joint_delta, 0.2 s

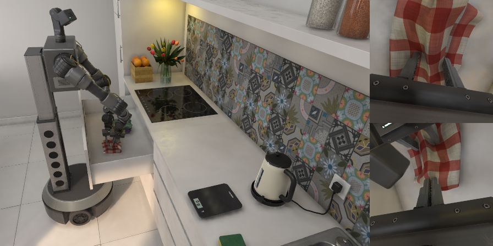R joints 49 11 -114 68 -42 -4 53, 322 -66 94, -27 26 -93, 96 5 -27, 3. L joints 38 5 -116 61 -27 -25 51, 298 27 27, 1 -21 -98, -100 -5 0, 47. Torso joints 833. Base. Camera 202 -1917 1323, 31 81 -50, 94 -32 6

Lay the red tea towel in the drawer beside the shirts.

R500500500500500501500499 L499499500498501500499500 B500500500
